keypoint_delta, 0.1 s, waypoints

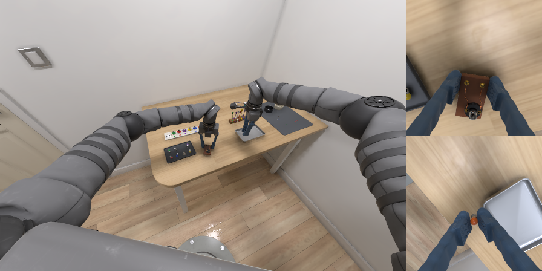R 233 529 529, 0 100 0, 3 0 100, 9. L 28 618 505, 0 100 0, 99 0 -12, 39. Camera 1427, 0 73 69, 100 0 0

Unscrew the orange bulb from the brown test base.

R500500499499500505499500496 L500500510490500482512500517
